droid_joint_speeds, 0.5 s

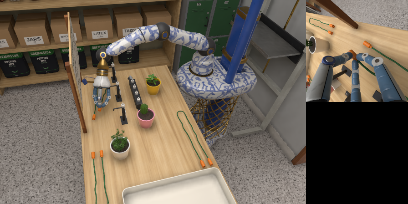R joints -3 58 5 51 35 57 94, 735 206 78, 22 57 -79, -18 -77 -61, 11, tips 0 -21 147, 9 1 146, -10 0 146. Torso joints 494. Base. Camera 752 1067 953, -23 -66 -71, -96 28 5

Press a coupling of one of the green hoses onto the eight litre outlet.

[0.29, -0.40, 0.24, 0.51, -0.06, -0.13, -1.09, 1.00, 0.000, 0.000, 0.000, 0.000, 0.000, 0.000, 0.000, 0.000, 0.000, 0.000, 0.000, 0.000, 0.000]
